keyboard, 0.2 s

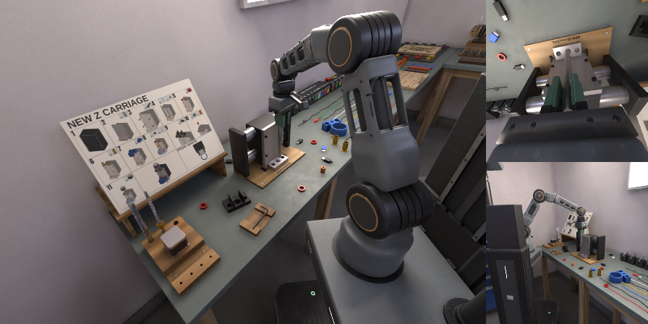R 112 413 772, -1 100 0, -71 -1 -70, 16. Base. Camera 637, -5 61 79, 100 8 0

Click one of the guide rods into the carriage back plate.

> d14 f12 w16 x15
